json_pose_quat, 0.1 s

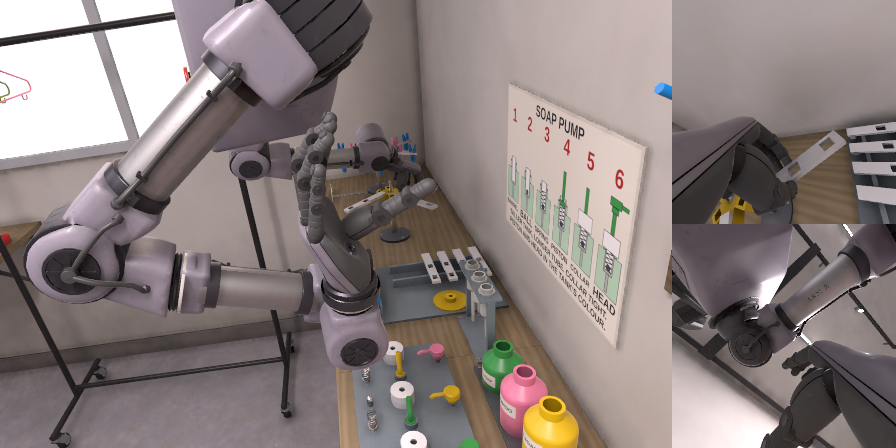R 70 -301 593, 60 -28 75, -75 12 65, 96, tips 15 -12 123, 26 105 124, 5 106 125, -16 106 122, -40 102 103. L 392 447 190, 0 0 -100, -93 -38 0, 16, tips 15 -32 123, 22 -64 125, 5 -63 124, -12 -43 56, -28 -40 51. Base. Camera -64 -724 747, 18 88 -44, 96 -26 -14
{"right": {"position": [0.070, -0.301, 0.593], "rotation": [0.732, 0.319, 0.158, 0.580], "gripper": 0.096, "thumb": [0.015, -0.012, 0.123], "index": [0.026, 0.105, 0.124], "middle": [0.005, 0.106, 0.125], "ring": [-0.016, 0.106, 0.122], "little": [-0.040, 0.102, 0.103]}, "left": {"position": [0.392, 0.447, 0.190], "rotation": [0.001, -0.829, 0.559, -0.001], "gripper": 0.016, "thumb": [0.015, -0.032, 0.123], "index": [0.022, -0.064, 0.125], "middle": [0.005, -0.063, 0.124], "ring": [-0.012, -0.043, 0.056], "little": [-0.028, -0.040, 0.051]}, "base": [0.000, 0.000, 0.000]}

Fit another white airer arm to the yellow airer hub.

{"right": {"rotation": [0.733, 0.319, 0.158, 0.580]}, "left": {"position": [0.411, 0.480, 0.208], "rotation": [0.001, -0.873, 0.488, -0.001], "gripper": 0.001, "thumb": [0.018, -0.053, 0.115], "index": [0.021, -0.052, 0.121], "middle": [0.005, -0.053, 0.120], "ring": [-0.012, -0.042, 0.056], "little": [-0.027, -0.040, 0.051]}}
